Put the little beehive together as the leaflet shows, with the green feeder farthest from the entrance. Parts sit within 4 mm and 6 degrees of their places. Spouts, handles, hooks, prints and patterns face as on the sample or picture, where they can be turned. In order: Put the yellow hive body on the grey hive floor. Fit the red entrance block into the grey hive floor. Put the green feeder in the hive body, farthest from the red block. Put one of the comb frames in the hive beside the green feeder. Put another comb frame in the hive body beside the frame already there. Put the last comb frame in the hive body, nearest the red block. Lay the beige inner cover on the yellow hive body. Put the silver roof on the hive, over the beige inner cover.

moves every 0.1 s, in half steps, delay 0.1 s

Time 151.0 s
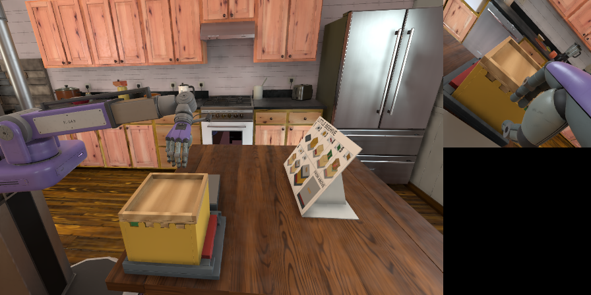C522 R467578416494597476497476403031t515524622i521571623m504570623r487571620l473572608e442538455

R498574564505500496500
R500572554505500496500
R501562538505500496500
R498550522
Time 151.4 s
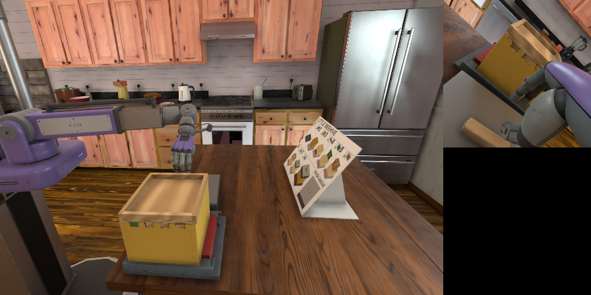C522 R468593430497597478496478403033t515523622i521572623m504571623r487572620l472574608e441550466

R497528510
R498510503501500498500
hold
R499498497
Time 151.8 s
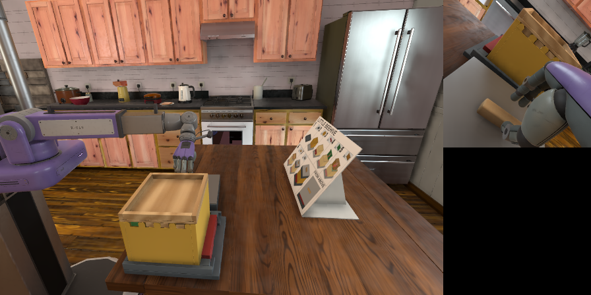C522 R468600433499598479496479402033t515523622i521572623m504571623r487572620l472574608e441556468

hold
hold
R498518499
R499536497502502501500t500501500i500496500m500498500r500498500
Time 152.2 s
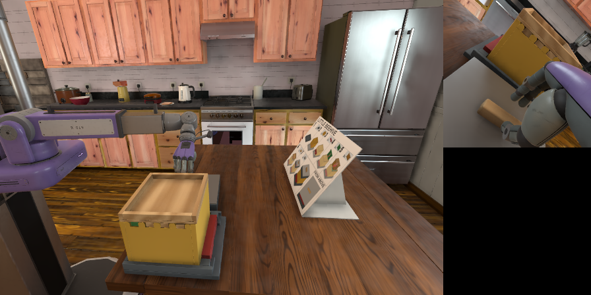C522 R468600433499598479496479402033t515523622i521572623m504571623r487572620l472574608e441556468

R499536497t500505500i500493500m500495500r500494500l500497500
R499522497i500493500m500495500
R498510499i500493499m500495500r500494500l500497500
Rt500504500i500493499m500495500r500494500l500496500
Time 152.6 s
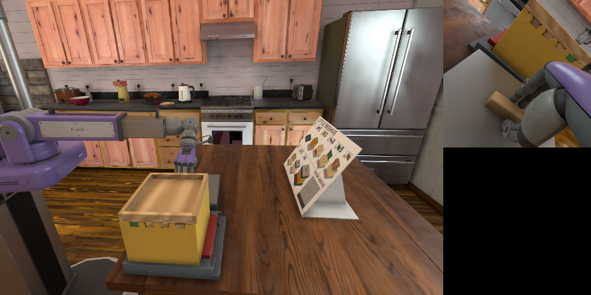C522 R468606433498598480495480402025t515527622i521566623m504567623r487567620l472571608e441561468

Ri500499500m500495500r500494500l500495500
Rt500503500m500495500r500499500
R498500499t500499500m500495500l500495500
Rt500501500i500499500m500499500r500498499l500494500
